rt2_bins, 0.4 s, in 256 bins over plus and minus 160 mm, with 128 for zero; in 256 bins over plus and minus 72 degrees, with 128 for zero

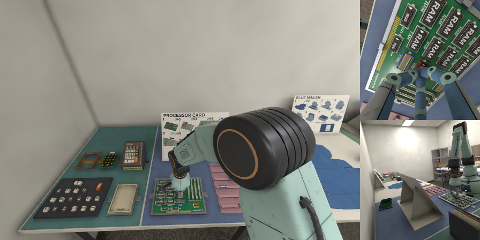R 402 194 35, -1 0 -100, 100 0 -1, 0, tips 0 -5 147, 7 4 146, -6 5 147. Base. Camera 61 206 691, 83 -3 -56, -4 -100 0

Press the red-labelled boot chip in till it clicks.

0 128 128 124 128 128 128 253 128 130 127 126 126 127 130 127 126 128 128 128
